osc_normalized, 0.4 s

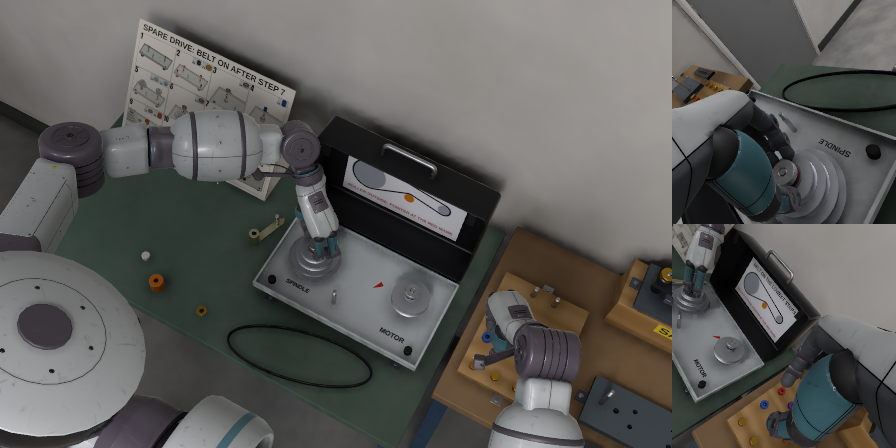R 521 -457 1126, 0 0 -100, 87 49 0, 20, tips 21 30 153, 22 86 154, 9 55 93. L 633 -25 910, 0 0 -100, 50 87 0, 34, tips 21 -31 153, 34 -85 155, 9 -85 154. Base. Camera -144 -411 2537, 45 20 -87, 48 -88 5

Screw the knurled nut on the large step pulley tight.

[0.000, 0.000, 0.000, 0.000, 0.000, 0.000, 0.66, 0.000, 0.000, 0.000, 0.000, 0.000, 0.000, 0.000, 0.000, 0.000, -0.004, 0.002, 0.004, 0.000, 0.000, 0.000, 0.57, -0.001, -0.032, 0.004, 0.001, 0.030, 0.000, 0.000, 0.030, 0.000, -0.002, 0.002, 0.001]
